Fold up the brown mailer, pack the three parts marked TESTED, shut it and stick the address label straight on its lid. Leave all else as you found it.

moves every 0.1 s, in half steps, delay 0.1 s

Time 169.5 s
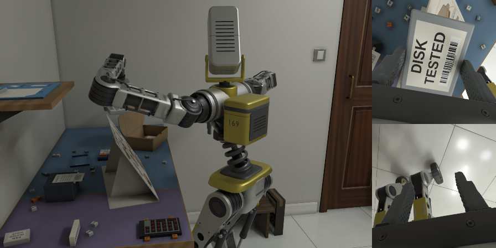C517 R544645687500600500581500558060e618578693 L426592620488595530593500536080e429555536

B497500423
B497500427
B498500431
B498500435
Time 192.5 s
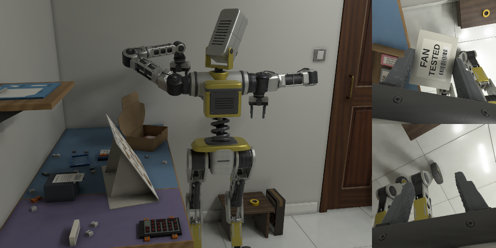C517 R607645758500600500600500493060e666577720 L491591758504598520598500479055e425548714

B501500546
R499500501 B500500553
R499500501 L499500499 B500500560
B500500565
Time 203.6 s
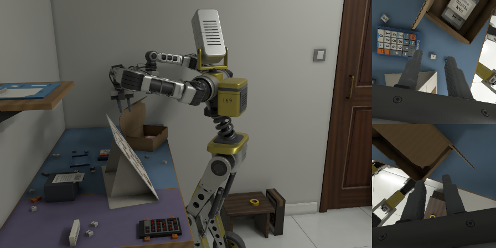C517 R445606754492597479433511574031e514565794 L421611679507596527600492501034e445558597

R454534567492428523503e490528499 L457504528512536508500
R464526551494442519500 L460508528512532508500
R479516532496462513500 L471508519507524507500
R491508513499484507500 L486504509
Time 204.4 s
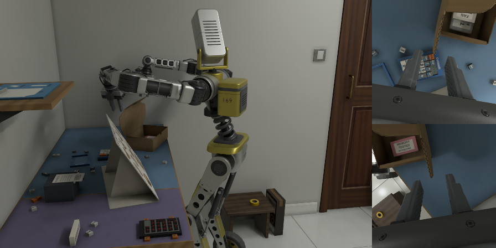C517 R435613768490594467404500529034e512573795 L411612686510594533596500471034e441562605

R501524490 L505526507
R502550477 L512550514
R502560474501500499500 L513560518e493514510
R501552479501500499466 L513552515500500500466
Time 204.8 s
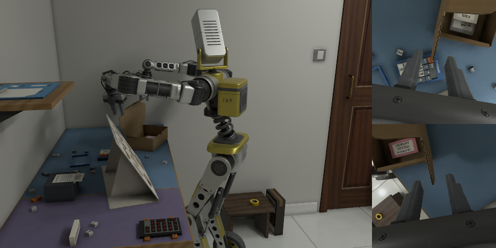C517 R436621765490594467404500529034e512577795 L413621689510594533596500471034e440565606

R501530487 L509530508
R501510496 L503510503
hold
R501502499499504501500 L500500500500498500500
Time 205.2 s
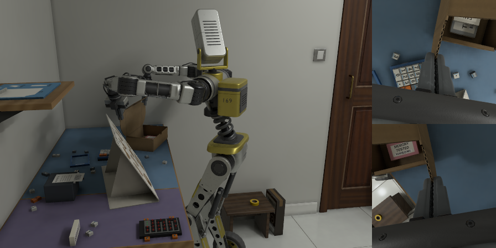C517 R436625763490594468404500529002e512579795 L414625690510594533596500471002e439566607

R507502495499522501500 L508500500500478500500
R514502491500544500500 L517500499500456500500
R519502485500560500500e538490521 L524500501500440500500
R519502479499570501500e535484519 L527500503500430500500
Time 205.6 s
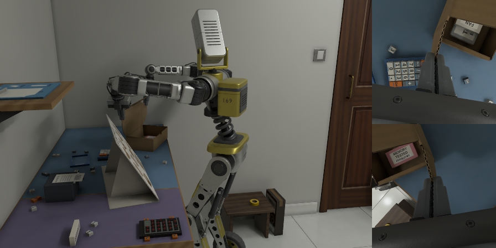C517 R439625762481594472417499556002e518578799 L417625689500594534600500500002e441564603

R519502477497574500500 L527500509500428500500
R516500474499574499500 L527500512500428500500
R512500473499572499500 L526498516499428499500e498466531
R510500471499572499500 L525498517500428497500e496466545
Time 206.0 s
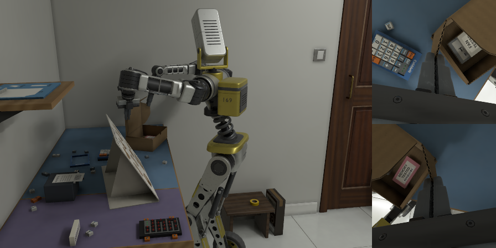C517 R442625757470594485453499588002e522576801 L422625690483594530588501547002e442559603

R507500471499572501500 L522498520501428499500e495468553
R503500470499572501500 L521500522500428500500e494470565
R499500472499572499500 L515500525499428499500e493474572
R495500473499570499500 L511500526501430499500e496480575
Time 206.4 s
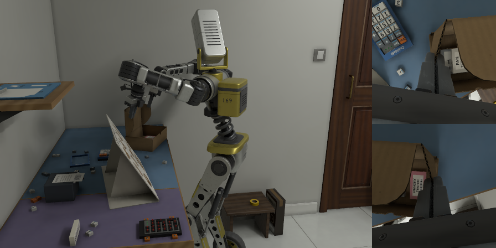C517 R444625750466594505513499599002e515572797 L427625696469594515544501590002e440551619

R493500475499562501500 L508500524501438499500
R495500482499546501500 L506498517500454500500
R501500501499508501500 L501498499500492500500
R506500522500472500518e532496521 L494500480500528500518
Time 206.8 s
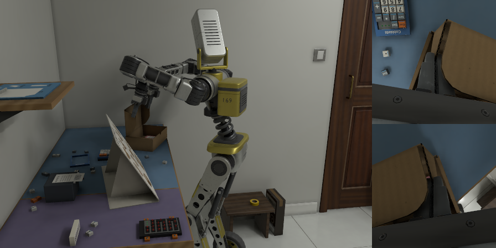C517 R443625747470594515544500590002e508571792 L428625699466594504514501599002e440549629

R507500537500454500500 L485500467500546500500
R506496541500452500514 L480496463500548500517
R508478529500470500500 L490478472500530500500e511498444
R512462517497492500505 L501460479503510497506e514486461
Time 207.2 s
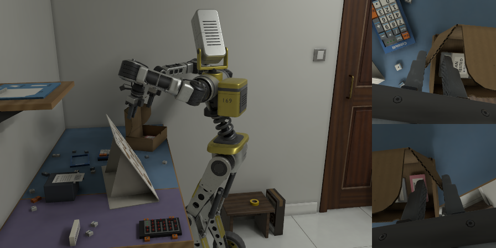C517 R444623755467594504513500599024e518571798 L425623692469594515545500589023e441551614

R515464514481502496500 L505464480512498484500e515500448
R516474515463508490511 L505476477524492471511
R516480518446510482500 L506480476535490456500
R516480515434510480532 L505480477543490447532
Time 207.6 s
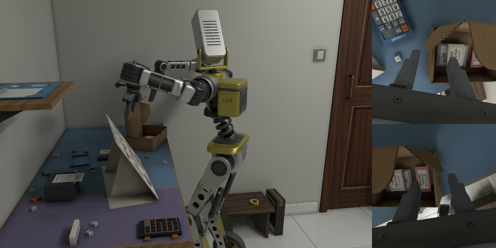C517 R448617757471595487516519597040e524571801 L426617688484595527541481589040e444553604

R506480508430504484500 L498480490550496446500
R494482500430498487517 L495482506550500449517
R483498495443500477500 L489498515532498448500
R477514492459502462509 L485512519512498446509
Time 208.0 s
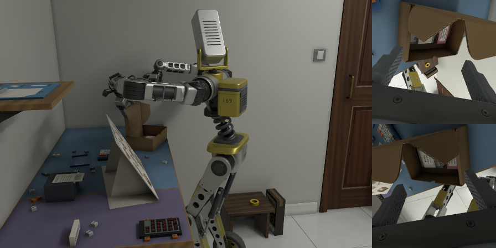C517 R447613759485577438526564572086e526580802 L425613687522577560518436575086e447568590

R476518491472502460500 L485518519502500450500e468518549
R479516494479502464500 L488516516500500459500e473512546
R490510496489502479500 L495510509498498476500
R497504500497502494500 L499504504
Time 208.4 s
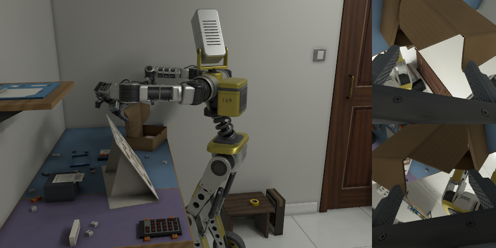C517 R443616757503567425543566561095e514583796 L423616690544566561497433575095e441572599

R501500501 L501498501500500500500
hold
R497502497 L500502503
R484504479500500497500 L499504524499500499500
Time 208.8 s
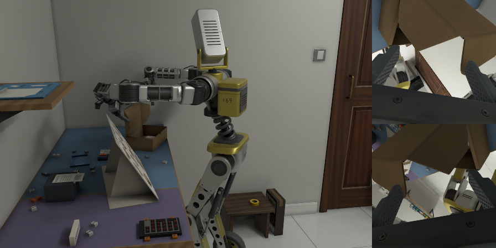C517 R443616757502566425544567560095e514584796 L423616690544566561497433574095e441572599

R472506460498498496500e467494477 L502506548498500496500
R471508449498498496500e465496476 L506508558498498496500
R480508446498500496500 L513510556498498496497e485514540
R488518448 L522518547e488520530
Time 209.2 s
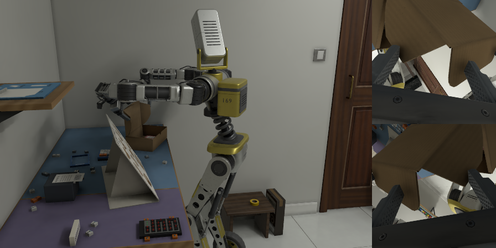C517 R438618747505566425546566560095e507583791 L424618702546566560495435576095e437573608

R500526456500500503500 L525528534501500501500
R521528468503500511500 L534528513505498513500
R542524479506500522500 L548526495508498524500
R550526484508500529497 L553530487508500529500
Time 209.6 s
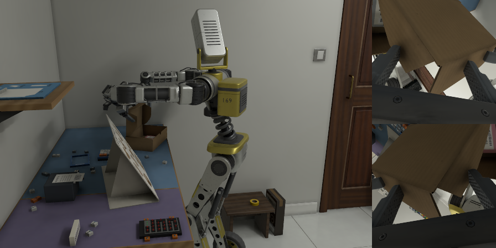C517 R440623740501567426542567562095e509585792 L430622706541567562499432573093e437575608

R549532485508500532500 L552534485507500531500
R545538487511500532500 L546538486507500534500
R541540489511500532500 L541542489507500534500
R536544490511500532500 L535544489507500534500e512486478
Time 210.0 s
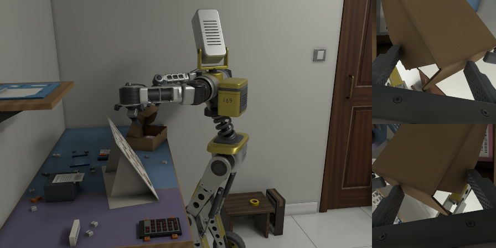C517 R452629736481570431521571567093e528589802 L442629702521570568519429568093e443574596

R531546493511502532500 L531546490508500532500
R524542495510502531500 L524542492508500529500
R518536495510500528500 L520536494507500528500
R517532494514502521500 L520532496499498524500
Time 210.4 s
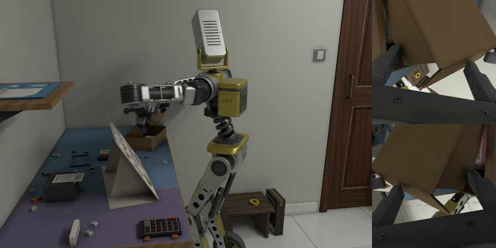C517 R457637735466569436506570571093e538591805 L447637701507569572534430563093e444573594

R517528491522506512500 L520526499488494522500e492538509
R511520491523506505500 L513516501486494517500
hold
hold
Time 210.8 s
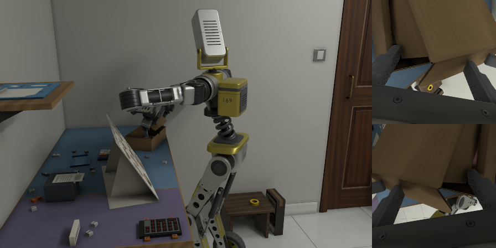C517 R460642733458573447503560580093e541591805 L451642700494573568542440568093e443579595

hold
R500500500500500500500 L500500500
hold
hold
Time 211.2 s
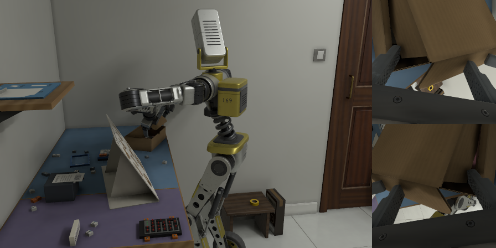C517 R460642733458573447503560580093e541591805 L451642700494573568542440568093e443579596

hold
hold
R500494503518500489500 L490486485493498496500
R500488508536500479500 L476472473486496492500
R497484509546496474500 L458466477483498486500
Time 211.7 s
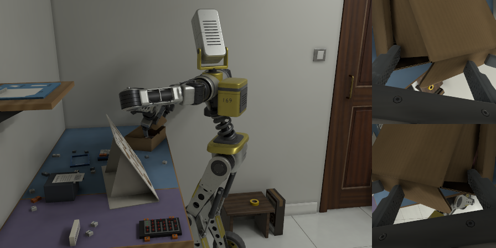C517 R461641734462580453505552585093e535588805 L449640698495576565540442571092e444574594

R493484510549492474500 L444466486484498479500e503476500
R490482510550482473500 L431472504485498475500e491494519
R486478506551470468500 L413488520486500476500
R480480501543456472503 L401498536488500478500
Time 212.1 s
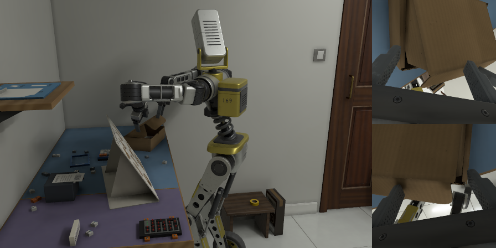C517 R459636735483597483502517598092e514579796 L436633697506583555530446578092e441571599

R476486497529444478500e426466445 L397504541489500476500
R474492492516438480506 L404512547489500479500
R473494491509438481500 L419522555491500483500e474520610
R476498488504438484503 L437536562490500488460e484526614
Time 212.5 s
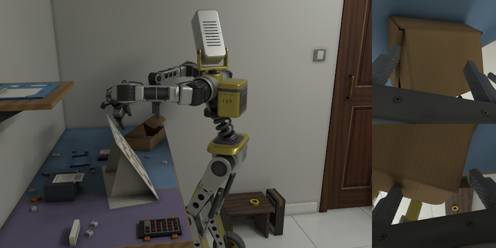C517 R455634735501600499467501594098e503575788 L417634705520585549522448582092e436575614

R486508479492436488500 L471556566493498493460e494536601
R496516472485434489503 L503570571496498496460
R500518467481432488500 L524574568499498499460
R503518467481436488500 L538574559500500503460
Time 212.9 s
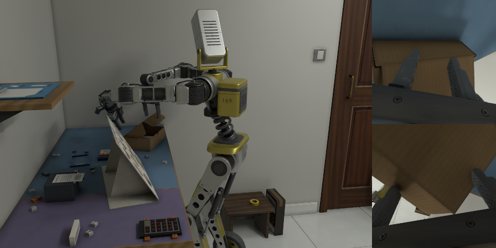C517 R452635730512599498427510567104e497576781 L410645720527586544518450585042e434582637

R503516473484446491500 L540566540500500503486
R502512480487460493500 L536550523
R502508489493478496500 L519526509
R501504496499494499503
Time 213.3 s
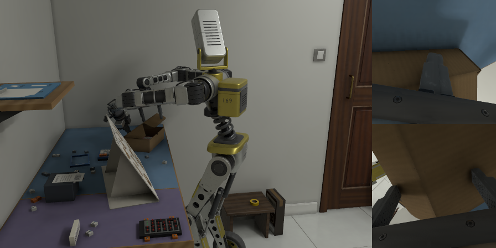C517 R452638725522597493407523529104e493581777 L419660730526586544519451585000e436591645

L500500500
hold
hold
hold
R497504500500500500497 L503500494500498500500
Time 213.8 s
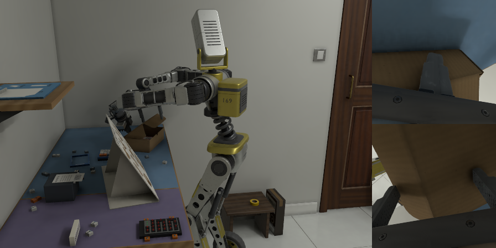C517 R452638724522597494407523528107e493581777 L419660730526586544519451585000e436591645

R492506500502498504500 L510498490500496500500e496486480
R490512502505498515489
R490516502508498527474 L503500497
R487516505508500532500
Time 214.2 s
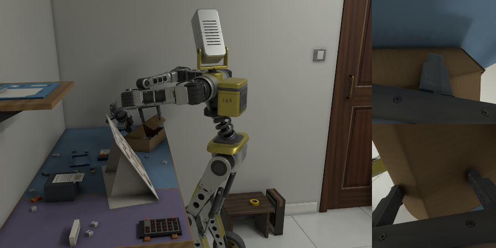C517 R451640724514599497405514527082e494581778 L420660728525586545517451585000e435589642

R487518505510500534492
R490522505511500535500
R494526503510500536500e513498515
R500530500508500532500
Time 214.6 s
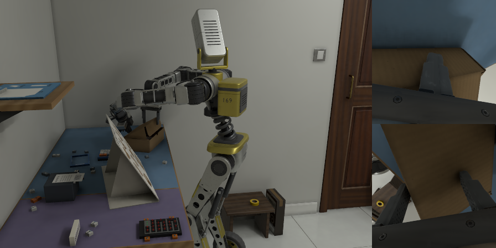C517 R449643725492600503404492527072e496581781 L420660728525586545517451585000e435589642

R503530500507500525500
R501520501505502515500
R499508501
hold
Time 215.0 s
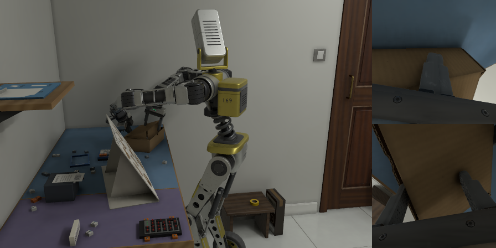C517 R450649724474596508408473527072e498582783 L420660728525586545517451585000e435589642

R499502501499500499519
R508502500495500487500
R517504497493500475527
R520508494492500471500
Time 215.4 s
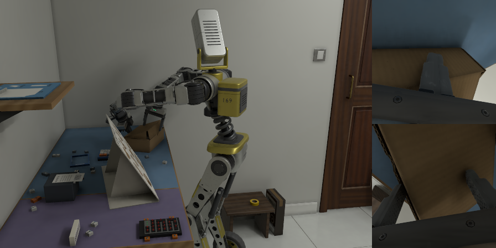C517 R452649724480598506406480527100e498583782 L420660728525586545517451585000e435589642

R520516494492500473504
R515528495494500478500
R511530497497500483500 L499500501
R507522498498500490500
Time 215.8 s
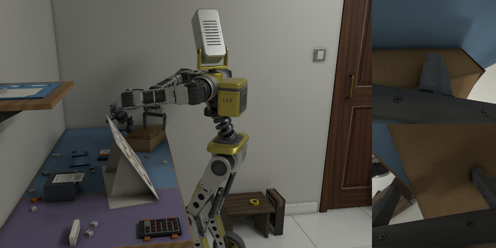C517 R454653723497600501404497528105e496586781 L420660728525586544517451585000e435589642

hold
hold
hold
hold
hold
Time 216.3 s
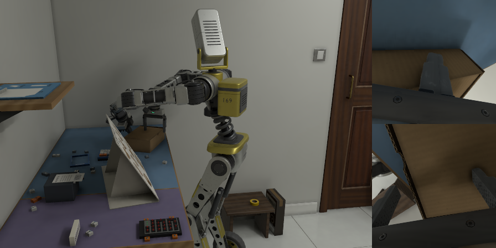C517 R455654723498600501404498528105e496586781 L420660728525586545517451585000e435589642

L500502500
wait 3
R506484500 L483484492
R507462501498500496495 L468464484
R517446508 L468440476
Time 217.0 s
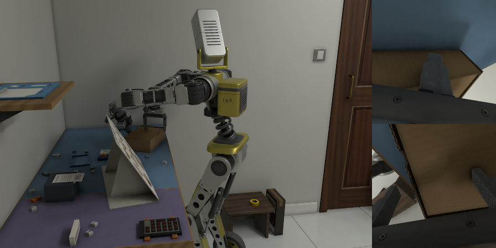C517 R455650723500600500404500528100e497584782 L417657727525586544517451585000e435588641

R537444516501500499493e521464525 L478424471502502504500
R553446522 L483414468505512515500
R563450526500500500492 L489414465510524528510e498440443
R569454529499500499500 L496424469513534542508
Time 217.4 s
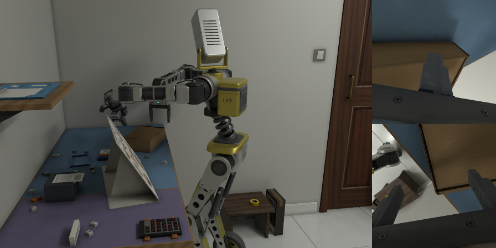C517 R466638728500600500404500528085e504577789 L413639720519587546531450581000e434577631

R568454530499500499495 L505434474515540552509
R559460525 L509444478518544555500
R547468519501500499500 L509450481519544556504
R526482510 L509452484518544557500
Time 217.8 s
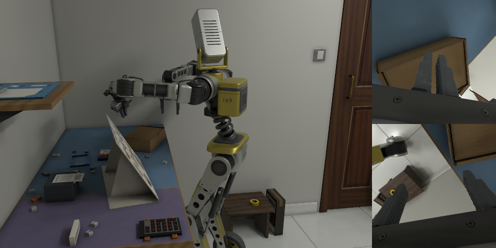C517 R479629733500600500404500528080e515573796 L414625714499584554572463558012e436569616

R507494504 L512452484518544557503e516486444
L514452485518544557500e519488444
L514450485518546557503e521498443
L515450484518546555500e522504444
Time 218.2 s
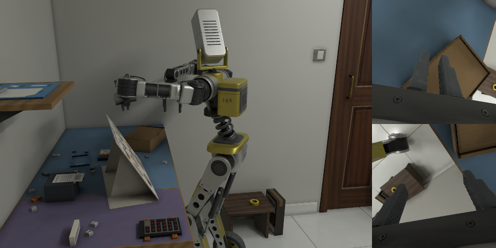C517 R480628734500600500404500528080e515573797 L417614711485572568597497525018e440567603

L515450484518544555504
L516450485518544557500
L519450485518544557503
L519450485518546557500
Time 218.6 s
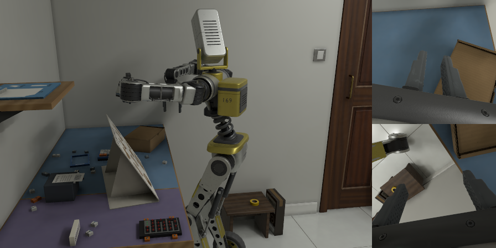C517 R480628734500600500404500528080e515573797 L420604708482556581594533498025e444569594

L519448485518546557503
L521450484519544556500
L521452484518542555500
L516460485513536548500
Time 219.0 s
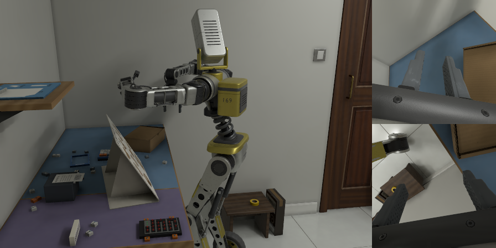C517 R480628734500600500404500528080e515573797 L425592704493537593563574476028e450576584

L514470488511528538500
L510482495506518522500
L504494498502506507503
hold
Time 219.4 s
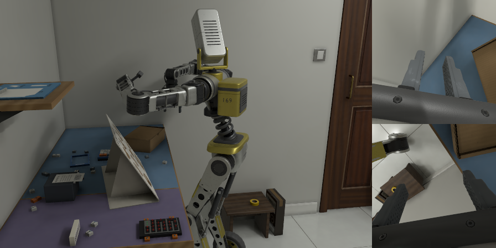C517 R480628734500600500404500528080e515573797 L428587702499531595545585472031e452579582

L500502500500500500500
hold
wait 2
B500500496
B500500487
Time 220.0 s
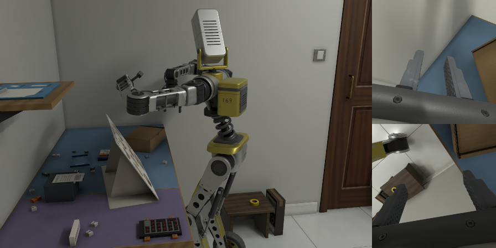C517 R480628734500600500404500528080e515573797 L428587702500531595545585472031e452579582

B500500477
L500500503 B500500468
R501500501 B500500459
B500500451
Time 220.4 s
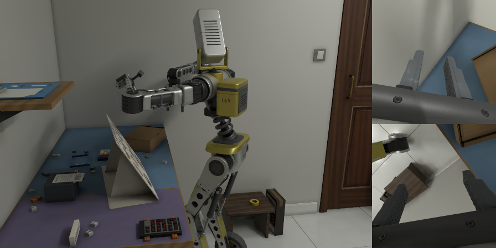C517 R485628739500600500406500535080e523573798 L430587712507531595543585469031e446579589

B500500443
B500500437
L501500501 B500500431
B500500427
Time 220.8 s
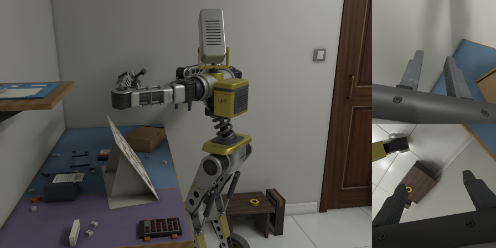C517 R499628749500600500416500554080e551573799 L440587734527531591535585461031e428579613

B500500424
B500500422
B500500421
B500500422
